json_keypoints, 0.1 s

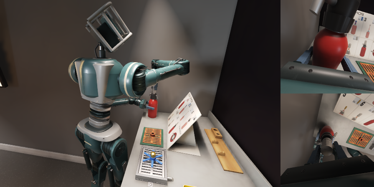R 482 -125 273, 0 -1 -100, -58 -81 0, 44. L 486 -129 99, 36 -92 -18, -93 -36 0, 83. Base. Camera -500 -574 573, 81 49 -31, 52 -85 4
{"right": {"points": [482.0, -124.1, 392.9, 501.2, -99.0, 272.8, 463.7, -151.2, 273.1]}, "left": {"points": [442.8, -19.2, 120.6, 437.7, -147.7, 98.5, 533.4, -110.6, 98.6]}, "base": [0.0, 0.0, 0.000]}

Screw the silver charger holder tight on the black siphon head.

{"right": {"points": [482.4, -125.0, 392.7, 487.1, -93.6, 272.6, 477.4, -157.1, 272.8]}, "left": {"points": [442.4, -19.1, 120.7, 441.9, -145.9, 98.8, 528.4, -112.3, 99.2]}, "base": [-0.1, 0.0, 0.000]}
